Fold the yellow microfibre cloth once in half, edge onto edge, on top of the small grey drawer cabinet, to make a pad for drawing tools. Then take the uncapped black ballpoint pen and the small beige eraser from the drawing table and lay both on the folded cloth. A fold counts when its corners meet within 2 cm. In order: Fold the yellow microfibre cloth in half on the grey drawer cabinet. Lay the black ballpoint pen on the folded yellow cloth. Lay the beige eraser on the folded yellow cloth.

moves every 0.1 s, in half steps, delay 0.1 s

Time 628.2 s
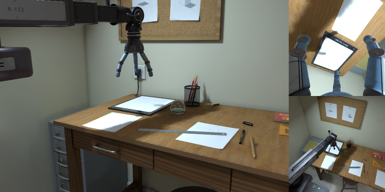C513 R484540543500600500415500553142t500418647i571541647m429541647e465479527

hold
R490500509500504500500t500506500i495497500m505497500
R473500521500508500500t500512500i490494500m510494500
R448500541500514500500i490494500m510494500
R423500560500522500500t500509499i491495499m509495499
R404500575500528500500t500506500i491495500m509495500
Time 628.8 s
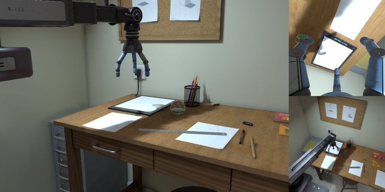C513 R481540546500600500417500556127t500428647i562536647m438536647e463479529

R392500584500532500500t500506500i490495500m510495500
R388500586500532500500t500506500i490494500m510494500
R388500586500532500500t500507500i490494500m510494500
R388500586500532502500t500507500i490494500m510494500
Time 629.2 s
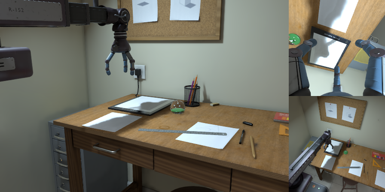C513 R466540557501600500426501568106t500436647i551530647m449530647e450479538

R389500588502532502500t500508500i490494500m510494500
R389500588502532502500t500508500i490494500m510494500
R389500588502532500500t500509500i490494500m510494500
R387500588500534500500t500509500i489494500m511494500
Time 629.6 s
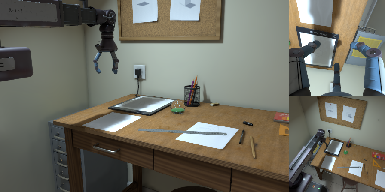C513 R450540570500600500439500579082t500445647i540523647m460523647e436479549

R387500588500534500500t500509500i489494500m511494500
R387500588500534502500t500512500i489494500m511494500
R388500586500532502500t500512500i489494500m511494500
R388500586500532502500t500512500i491494500m509494500
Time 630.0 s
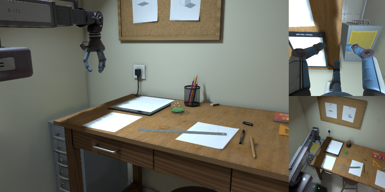C513 R433540584501600500454501589056t500457647i528516647m472516647e422479561

R388500586500532500500t500512500i495497500m505497500
R398500580502530500500t500512500i496498500m504498500
R415500567502526500500t500504500i497499499m503499499
R440500547t500507497i488493495m512493495
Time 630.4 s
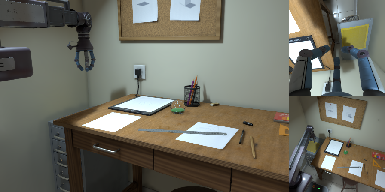C513 R416540597501600499469501595033t500472647i520511647m480511647e409479573

R465500528500510502500t500503500i500499500m500499500
Rt500505499i495497498m505497498
Rt500511496i490494494m510494494
Rt500502500i504502501m496502501
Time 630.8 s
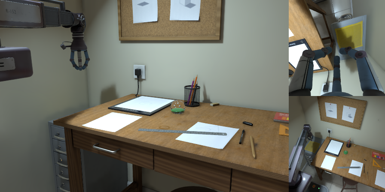C513 R408540603500600500476500597022t500477646i515508645m485508645e403479578

Rt500499502
hold
R502502500
R500510500e500510498
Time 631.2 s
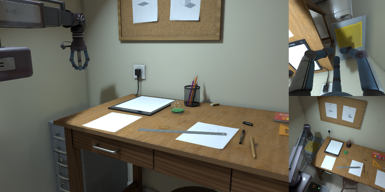C513 R408540603500600500476500597024t500479647i517509646m483509646e403479579

R500522500e500522498
R500536500e500536498
R500550500e500548498
R500562500e500558498
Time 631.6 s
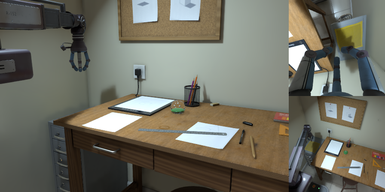C513 R408542603500600500476500597026t500479647i518510646m482510646e403481579

R500574500e500562498
R500580500e500564498
R500578500e500564498
R500578500e500564498
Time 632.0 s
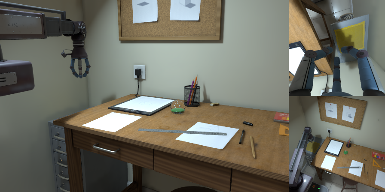C513 R408553603500600500476500597026t500479647i518510646m482510646e403492579

R500578500e500564498
R500578500e500564498
R500576500e500564498
R500580500e500564498
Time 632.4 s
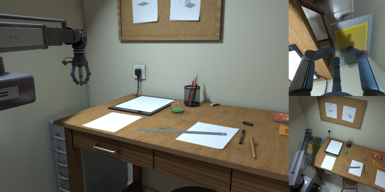C513 R408562603500600500476500597026t500479647i518510646m482510646e403500579

R500578500e500564498
R500578500e500564498
R500580500e500564498
R500576500e500564498
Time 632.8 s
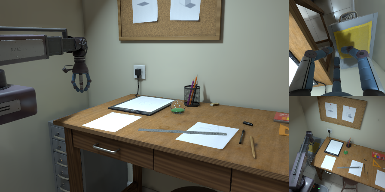C513 R408571603500600500476500597026t500479647i518510646m482510646e403510579

R500580500e500564498
R500578500e500564498
R500578500e500564498
R502576500e500564498
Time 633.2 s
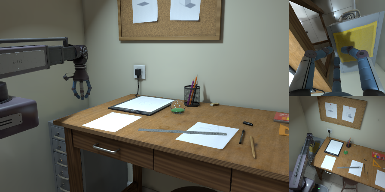C513 R408581603500600500476500597026t500479647i518510646m482510646e403520579

R502574500e500564498
R502566500e500564498
R500554500e500556498
R500538500e498538498
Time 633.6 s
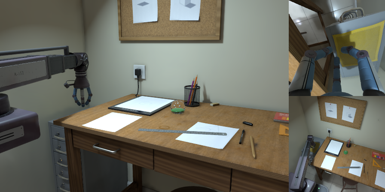C513 R408591603500600500476500597026t500479647i518510646m482510646e403530578

hold
hold
hold
hold
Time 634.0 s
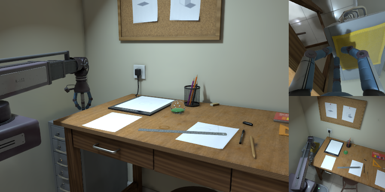C513 R408596603500600500476500597026t500479647i518510646m482510646e403535579

R494500494
R487500491500502500500
R485500491
hold
hold
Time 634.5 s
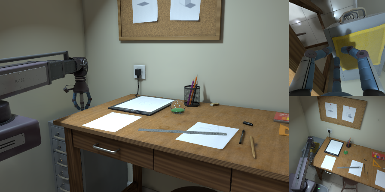C513 R407596602500600500477500597026t500479647i518510646m482510646e402535578

hold
hold
R500504500
R500516500e500516500
R500534500e500534500
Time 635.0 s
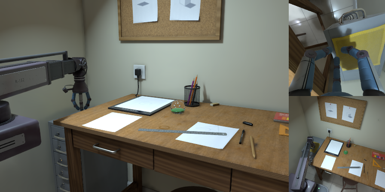C513 R406597602500600500477500597026t500479647i518510646m482510646e401535577

R500554500e500548500
R500572500e500560500
R500578500e500564500
R500578500e500564500
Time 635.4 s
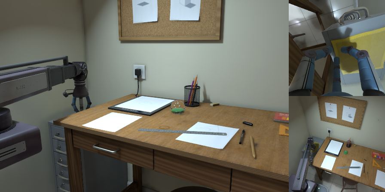C513 R406603602500600500477500597026t500479647i518510646m482510646e401541577

R500578500e500564500
R500576500e500564500
R500566500e500564500
R500548500e500548500
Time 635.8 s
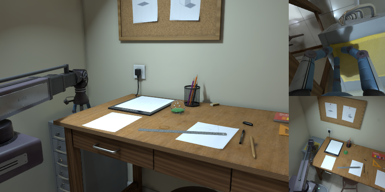C513 R406613602500600500477500597026t500479647i518510646m482510646e401551577

hold
hold
hold
hold
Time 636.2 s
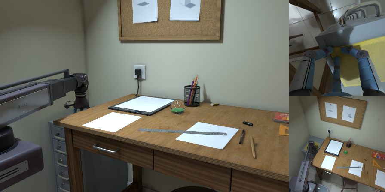C513 R406618601500600500477500597025t500480647i518510646m482510646e401557577

Rt500501500i501501501m499501501
Rt500505500i497499501m503499501
hold
Rt500504500
Rt500504500i497498501m503498501
Rt500504501
Ri498498501m502499501
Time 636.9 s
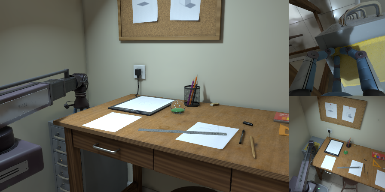C513 R406618601500600500477500597014t500486646i514508646m486508646e401557577

Rt500504501i498498501m503499501
Rt500504500i498498501m503499501
Rt500502500i498498501m503499501
Rt500499500i499499501m498501501
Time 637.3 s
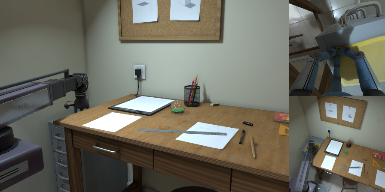C513 R406618601500600500477500597008t500491647i511507646m489507646e401557577

Rt500508496i492495495m509495495
Rt500518490i480488486m521488486
Rt500527482i471483475m530482475
Ri471482475m530482475
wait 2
R502500502
R502490502e500488500
R502472502e500472500
R500450502e500454500
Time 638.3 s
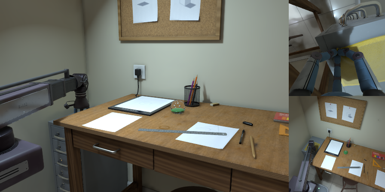C513 R406618601500600500477500597004t500492645i509506645m491507645e401557577

R500430500e500442500
R500422500e500436500
R500422500e500434500
R500424500e500436500
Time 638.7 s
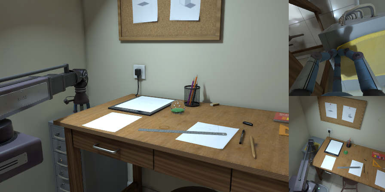C513 R407611602500600500477500597004t500492645i509506645m491507645e401549577

R500434500e500436498
R500452500e500452498
hold
hold
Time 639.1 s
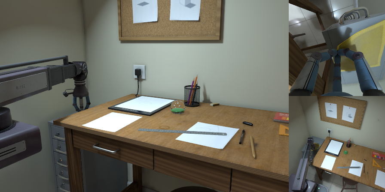C513 R407601602500600500477500597004t500492645i509506645m491507645e401539577

hold
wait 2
R495500514
R488500533
R479500559
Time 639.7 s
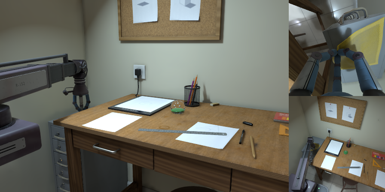C513 R407600602500600500477500597004t500492645i509506645m491507645e401538577

R476500581500498500500
R479500591500488500500
R485500589500476500500
R488500577502464500500
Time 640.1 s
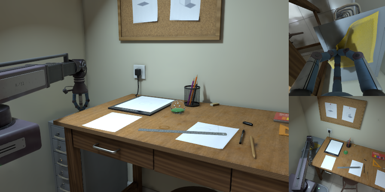C513 R403600612500600500476500597004t500492645i509506645m491507645e399538587

R491500563502454500500
R491500549502450500500
R490500541500448500500
R484500537500448500500
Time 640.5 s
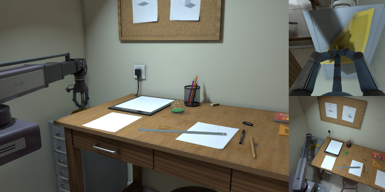C513 R402600623500600500457500590004t500492645i508507645m491507645e398538598

R480500533500448500500
R472500530500448500500
R465500524500446500500
R461500516500446500500
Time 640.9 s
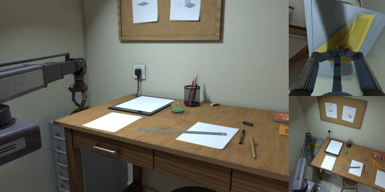C513 R399600628500600500434500575004t500492645i508507645m491507645e395538603

R456500510500446500500
R454500506500448500500
R452500503500448500500
R450500499500448500500
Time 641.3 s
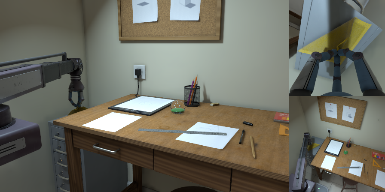C513 R392600630500600500414500551003t500492645i508507645m491506645e388538605

R450500495500448500500
R449500491500448500500
R451500487500448502500i473482476
R455500484500448502500
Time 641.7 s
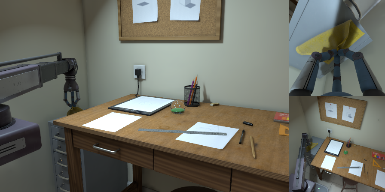C513 R385600630500600500404500529003t500492645i507507645m491506645e383538605

R455500480500446502500
R457500478500446500500
R459500476500446500500
R461500474500448500500
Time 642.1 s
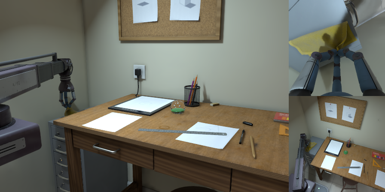C513 R378600626500600500400500498003t500492645i507507645m490506645e376538601

R463500474500450500500
R469500478500456500500
R475500481500464500500
R483500489500476500500
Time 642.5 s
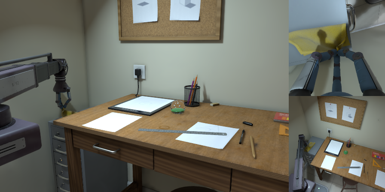C513 R373600623500600500403500476003t500492645i507507645m490506645e373538598

hold
hold
hold
hold
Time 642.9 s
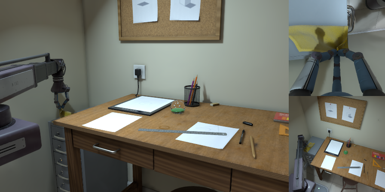C513 R371600622500600500406500466003t500492645i507507645m490506645e371538597

R500502498
R500510500e500510500
R500528500e500528500
R500546500e500544500
R500562500e500558500
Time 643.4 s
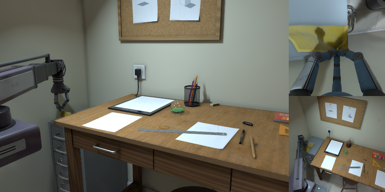C513 R371601622500600500406500466003t500492645i507507645m490506645e371539597

R500566500e500564500
R500560500e500560500
R500544500e500544500
hold
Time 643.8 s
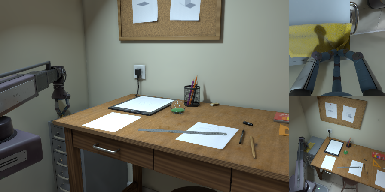C513 R371611622500600500406500466003t500492645i507507645m490506645e371548597

hold
hold
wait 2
R492500496
R481500491
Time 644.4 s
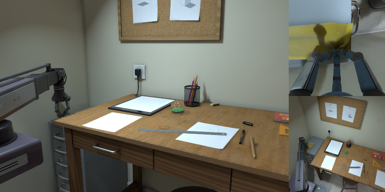C513 R371613622500600500406500466003t500492645i507507645m490506645e371551597

R473500487
R471500488
R479500491
R488500495
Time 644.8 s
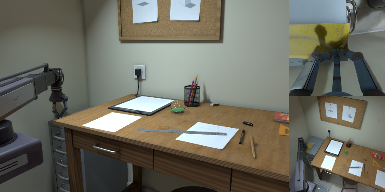C513 R367613620500600500406500466003t500492645i507507645m490506645e367551595

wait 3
Rm529483476
Rt500515490i482487485m521488485
Rt500497498i500497497m503498497
Rt500483501i514505502m489506502
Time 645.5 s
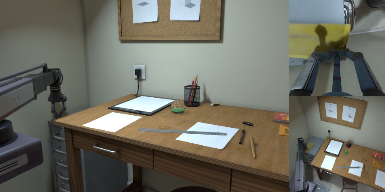C513 R366613620500600500406500466003t500492645i507507645m490506645e367551594

Rt500482501i517507502m487508502
Rt500483501i517509503m485510502
Rt500494501i508504501m493505501
Ri502501500
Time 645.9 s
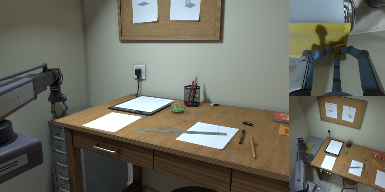C513 R366613619500600500406500466033t500474646i521512646m479512646e367551594

Rt500502500m501500500
Ri499500500m501499500
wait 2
R500496500
R500482500e500484500
R500468500e500468500
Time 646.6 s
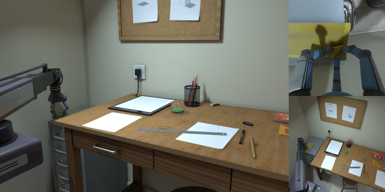C513 R366613620500600500406500466037t500474646i523513646m477513647e367551594

R500460500e500460500
R500464500e500464500
hold
hold
